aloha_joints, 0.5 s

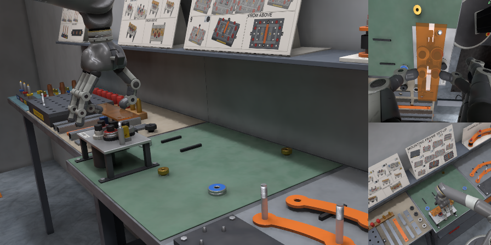R joints -31 13 -32 94 -19 90 172, 563 39 149, 0 0 -100, -94 35 0, 46, tips 0 -37 160, 30 95 176, 0 32 160, -30 96 176. Torso joints 593. Base. Camera -132 -749 388, 76 60 -27, 60 -80 -9
[-0.545, 0.220, -0.552, 1.636, -0.339, 1.567, 3.009, 0.30, 0.000, -0.037, 0.160, 0.030, 0.095, 0.176, 0.000, 0.032, 0.160, -0.030, 0.096, 0.176, 0.593, 0.000, 0.000, 0.000]

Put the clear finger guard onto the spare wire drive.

[-0.654, 0.224, -0.674, 1.665, -0.301, 1.525, 3.006, 0.20, 0.000, -0.019, 0.151, 0.030, 0.095, 0.176, 0.000, 0.006, 0.147, -0.030, 0.095, 0.176, 0.593, 0.000, 0.000, 0.000]
